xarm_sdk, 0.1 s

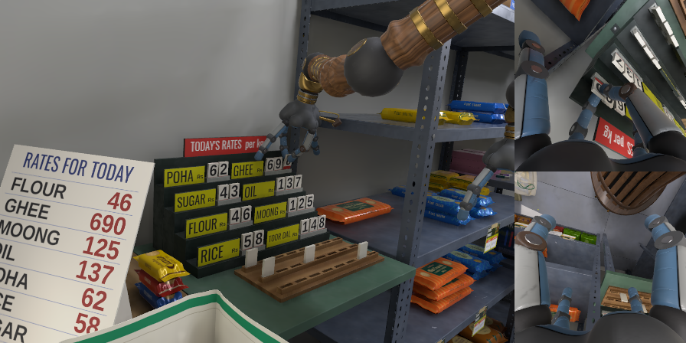R 399 79 181, 0 0 -100, 0 100 0, 195, tips 0 -110 179, 109 0 179, 0 109 179, -109 0 179. L 824 497 234, 25 14 -96, -83 -47 -29, 3, tips 0 12 179, 130 0 170, 0 -11 179, -126 0 171. Base. Camera -397 847 436, 96 -20 -20, -19 -98 7
right.set_servo_cartesian([399.3, 78.7, 180.9, -179.9, -0.1, 180.0])
right.set_gripper_position(850)
right.move_thumb(0.0, -109.6, 178.9)
right.move_index(109.4, 0.0, 179.0)
right.move_middle(0.0, 109.4, 179.0)
right.move_ring(-109.4, 0.0, 179.0)
left.set_servo_cartesian([824.4, 497.1, 233.6, -163.1, 0.0, -60.3])
left.set_gripper_position(12)
left.move_thumb(0.0, 11.7, 179.1)
left.move_index(130.5, 0.0, 170.0)
left.move_middle(0.0, -10.6, 179.5)
left.move_ring(-126.4, 0.0, 171.2)
base.move(0.0, 0.0, 0.0)

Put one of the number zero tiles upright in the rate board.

right.set_servo_cartesian([399.5, 78.7, 180.7, -179.9, -0.2, 180.0])
left.set_servo_cartesian([827.4, 498.3, 231.7, -160.9, 0.0, -60.3])
left.set_gripper_position(0)
left.move_thumb(0.0, 6.8, 176.6)
left.move_index(135.6, 0.0, 166.3)
left.move_middle(0.0, -3.4, 175.8)
left.move_ring(-126.5, 0.0, 171.1)
